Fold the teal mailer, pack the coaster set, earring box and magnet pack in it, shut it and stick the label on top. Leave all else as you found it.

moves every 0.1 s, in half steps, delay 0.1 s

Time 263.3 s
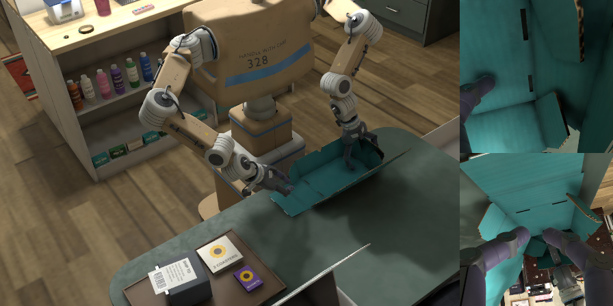C540 R516781544565565540455490589012t500485646i500514647e430702546 L586793586532595496582474551086t500554646i500451647e586693624

R487500495
R499498503499498498500 Li500486499
Li500486499
Li500486499
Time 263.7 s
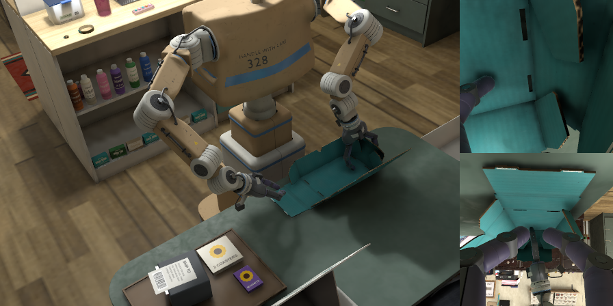C540 R512781543567561542447500585012t500485646i500514647e429702546 L586793586532595496582474551088t500555646i500450647e586693624

Li500485499
hold
R503498503 Li500484499
Lt500500501
R503498503 Li500483499
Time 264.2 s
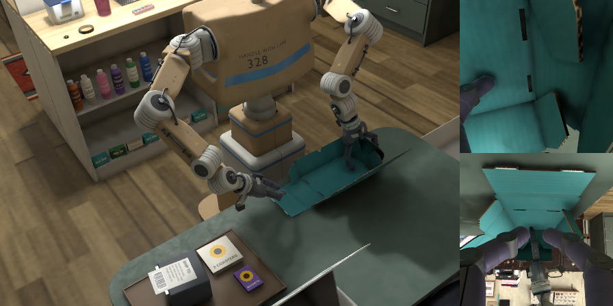C540 R512782543567561542447500585012t500485646i500514647e430702546 L586793586532595496582474551088t500555646i500450647e586693624

Li500483498
Lt500499500i500482498
hold
Rt500488500i500512500 Li500482498
Rt500476500i500524500
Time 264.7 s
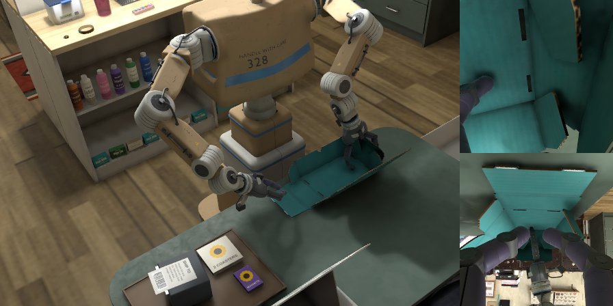C540 R513782543567561542447500585017t500483646i500516647e430702546 L586793586532595496582474551088t500554646i500449647e586693624

Rt500467500i500534500 Li500481498
Rt500464500i500538500
Rt500463499i500539499
Rt500466494i500539492 Li500480497
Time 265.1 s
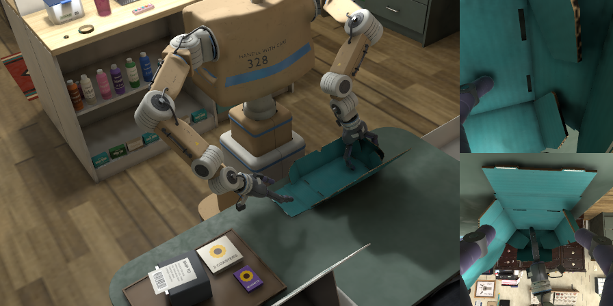C540 R513782543567561542447500585091t500445647i500553648e430702546 L586793586532595496582474551088t500553646i500449647e586693624

Rt500467486i500539483
Rt500471482i500531482
Rt500483487 Li500480497
Li500480497
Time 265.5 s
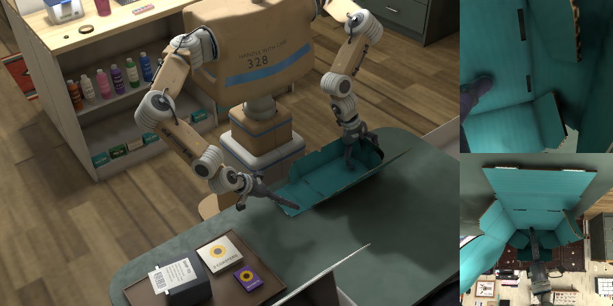C540 R513782543567561542447500585126t500402631i500599631e430702546 L586793586532595496582474551089t500553646i500449646e586693624

Rt500497496 Li500479497
Rt500498497 Lt500501500
R504500505
R522520514t500499499
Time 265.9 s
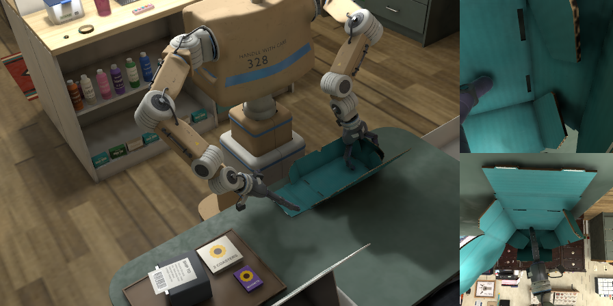C540 R513782543567561542447500585126t500399627i500602629e430703546 L586793586532595496582474551089t500554646i500449646e586693624

R541540523
R552548529 Li500480497
R556544532498502501500
R559536535 Lt500499500i500491500
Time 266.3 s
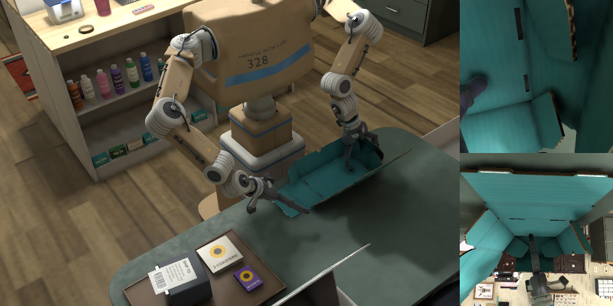C540 R523792548566562542447499585126t500399626i500602629e439710545 L586793586532595495582475551096t500554646i500442646e586693624

R560524537 Lt500495500i500507501
R564514540 Lt500490500i500518502
R568506544 Lt500484499i500528500
R568502544 Lt500485499i500530500
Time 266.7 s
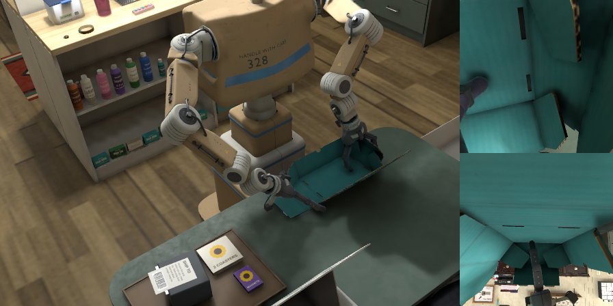C540 R537796556567562542447500585126t500398626i500602629e448715546 L586794586532595495582475551074t500545646i500455646e586694624

R563500544i500499500 Lt500493500i500513500
R537494529t500503502i500496503 Lt500493499i500506499
R514490516t500504504i500494505 Li500501500
R501488508 L498498501t500490499i500501500
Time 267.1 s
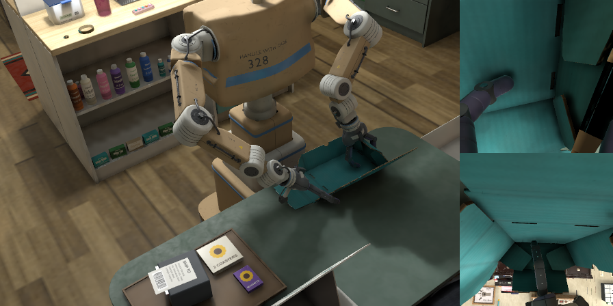C540 R545795561567562541448500585126t500399627i500599631e454716547 L586795586534594497582473551052t500539646i500470645e585695624

R498488505 Lt500509500i500483501
R497488503t500504503i500497502 Lt500517500i500477501
R497486503t500505503i500497502 Lt500520500i500475501
R497486503i500497502 Lt500514499i500475500
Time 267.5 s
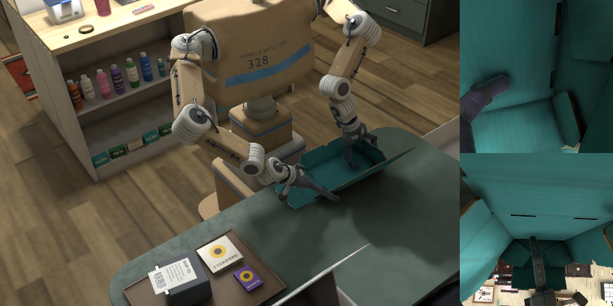C540 R545793562567562541448500585126t500403630i500595634e453715546 L586794586534594496581473551075t500554646i500463646e585694624

R496488502t500503502i500497501 Li500475499
R496488502499500503500i500496502 Li500474499
R496486502t500502502 Lt500499500i500475498
R498486501t500502502i500496502 Lt500497501i500475498
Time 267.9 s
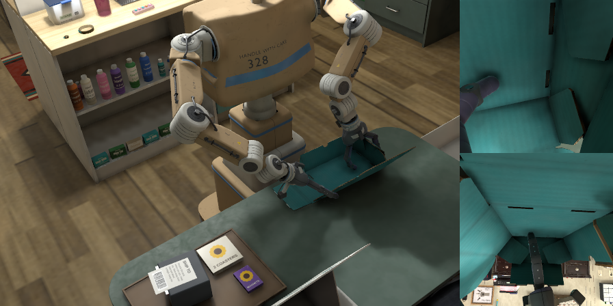C540 R544791562566563541447500585126t500406632i500592635e452713546 L586794586533594496582473551091t500560645i500453646e585694624

R498486501t500503502i500496502 Lt500496501i500476498
R499486503t500503502i500495502 Lt500496501i500478498
R499488503t500506504i500493503 Lt500496500i500479497
R498488501 Lt500496500i500479497
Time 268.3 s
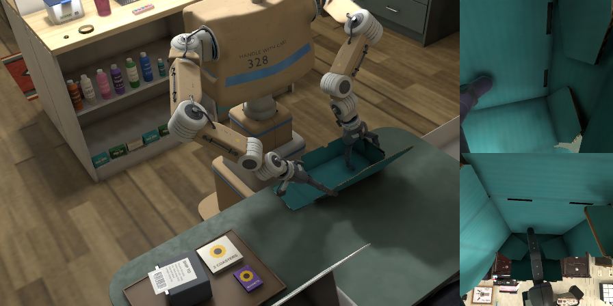C540 R544789562566563541447500585126t500409635i500588637e451712545 L586793586533594496582474551092t500556646i500448646e586693624

R498486501
R499490503 Lt500497501i500481498
Ri500497502 Lt500498500
Ri500497502 Lt500498500
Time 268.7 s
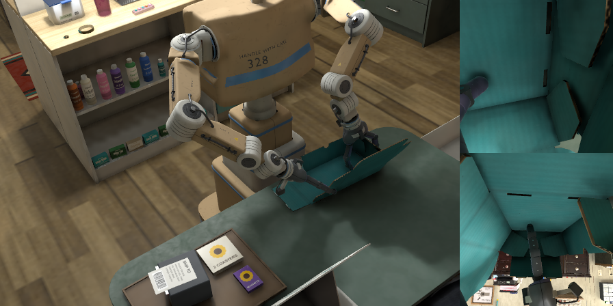C540 R543787562566563541447500585126t500413637i500586638e450711545 L586793586532595495582475552093t500553646i500443646e586693624

Ri500497502 Li500486499
Ri500496502 Li500487499
Rt500501501 Li500488499
Ri500496502 Li500488499
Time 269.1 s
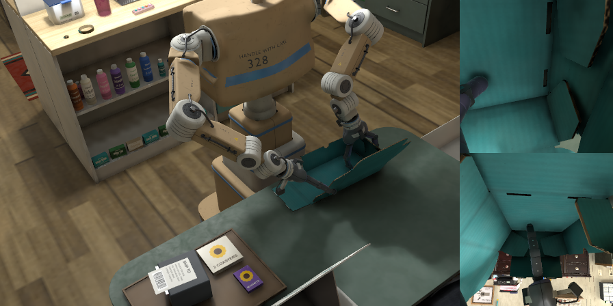C540 R543787562566563541447500585126t500413637i500585639e450711545 L586793586532595495582475552092t500552646i500444646e586693624

Li500489499
hold
Rt500502501i500496502 Lt500500501i500490499
Li500491499
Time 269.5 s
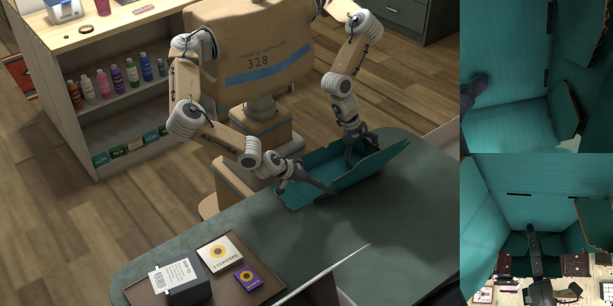C540 R543787561566563541447500585126t500413637i500584639e450711545 L586793586532595495582475552092t500552646i500444646e586693624

hold
R504500505498502501500t500501501i500496502 Li500492500
hold
R502502505500502500500t500503502i500495503 Lt500500499i500493500
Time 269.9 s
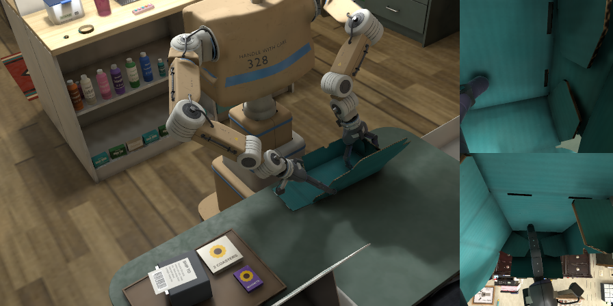C540 R543787561566563540448500585126t500413638i500584639e450711545 L586793586532595495582475552092t500553647i500445646e586693624

R505502506t500504502i500494503
R505502506500502500500t500505503i500492504 Li500494500
R503504507t500504502i500494503
R502504505500504500500t500498499i500501500 Li500495500
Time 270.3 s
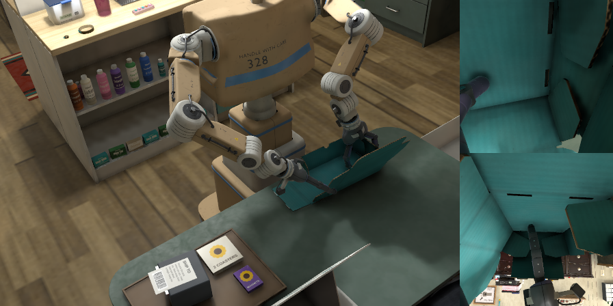C540 R544788562567563540449500586126t500415639i500582640e450711545 L586793586532595495582475552092t500553646i500445646e586693624

R502504505t500487491i500515492 Lt500499500
Rt500485489i500518490
R493504499498502501500t500489491i500515490 Li500496501
R475510489t500493494i500512491e484498498
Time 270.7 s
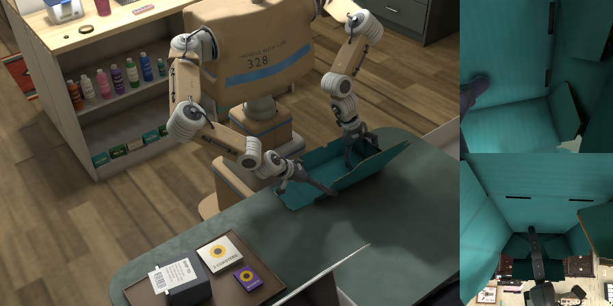C540 R543789562567563539450500586126t500402629i500599631e450712545 L586793586532595495582475552092t500553646i500445646e586693624

R463520490500502500500i500506495e476500500 Li500497501
R462528497t500498498i500501499
R468524516 Li500497501
R473510538 Lt500499501
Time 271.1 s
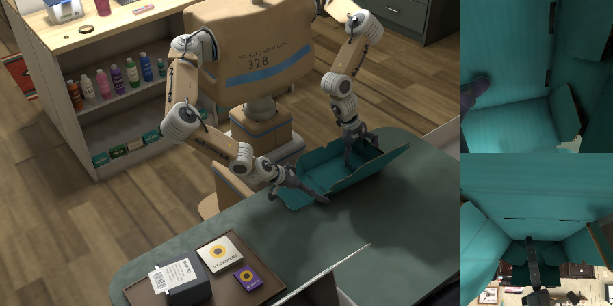C540 R536794561568563539450500587126t500399626i500603628e445714546 L586793585532595495582475552091t500553646i500446646e586693624

R481494556i500499501 Li500498502
R487488565
R502484563
R521482556 Li500498501
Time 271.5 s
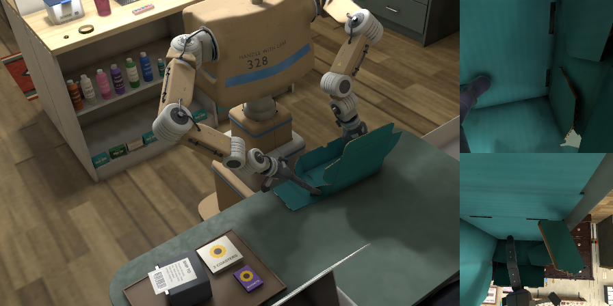C540 R533792573568563538451501587126t500398626i500603629e441713546 L586793585532595495582475552090t500553646i500446647e586693624

R536484547 Li500499501
R549490537 Lt500499500
R531494515
R484500483 Li500499500
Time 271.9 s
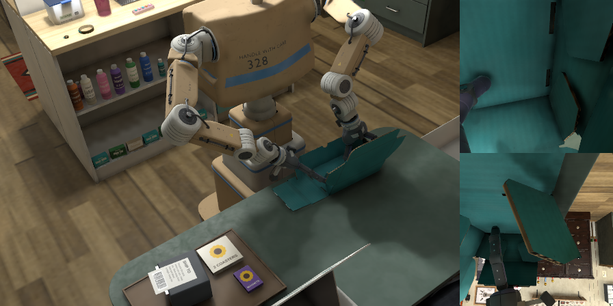C540 R541790580568563539451500587126t500398626i500602629e446715546 L586793585532595495582476552090t500553646i500446647e586693624

R465508456
R481514443
R512518442e526502499 Li500500501
R539518450 Lt500500499
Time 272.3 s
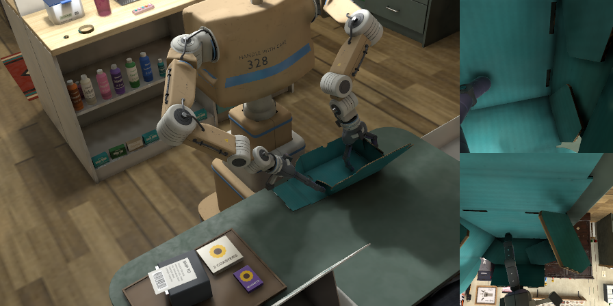C540 R537794569568563539450500587126t500399626i500602629e445714546 L586793585532595495582475552090t500553646i500446646e586694624

R547514468
R540506495 Li500501501
R529500511
R525500517
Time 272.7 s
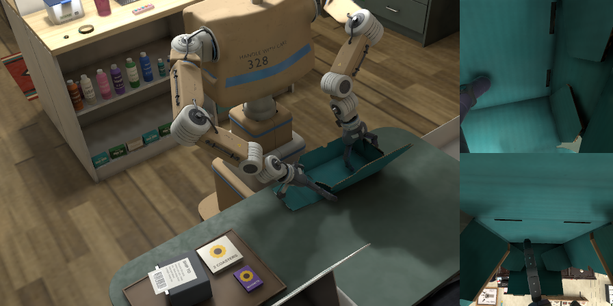C540 R546796566567563539450500587126t500399626i500602629e454717546 L586793585532595495582475552090t500553645i500447646e586693624

R519500513
R510498509 Lt500499501i500501502
Ri500499500
R503496503i500498501 Li500501502
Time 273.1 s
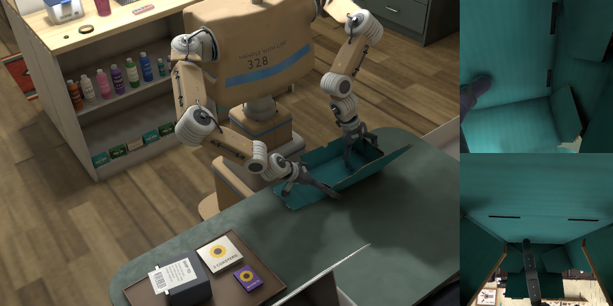C540 R548796567567563539450500587126t500399626i500604628e456717547 L586793585532595495582475552090t500553646i500447646e586693624

hold
R503494503t500502502i500497503
R503492503t500506504i500492506
R502488504t500509507i500486510
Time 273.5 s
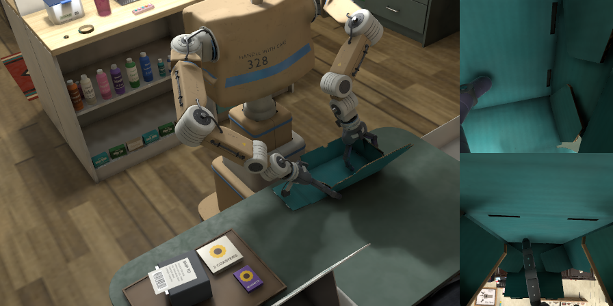C540 R548796567567563539450500586126t500401628i500601630e456717547 L586793585532595495582475552089t500553646i500448647e586693624

R501488502t500506504i500489508
R501488502t500502502i500495504
R502488504
R502486504t500501501i500497502
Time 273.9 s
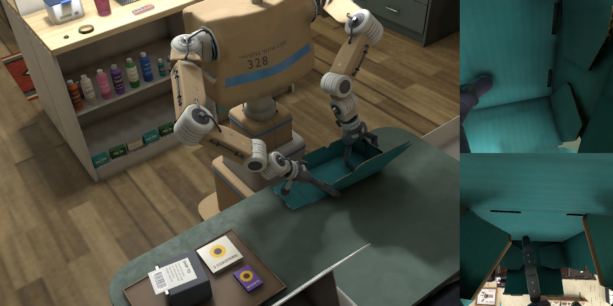C540 R548794567567563539450500587126t500406632i500594635e455716546 L586793585532595495582475551088t500553646i500448647e586693624

R501486502
R501486502
R502486504i500497501 Li500499501
R499486503t500501501
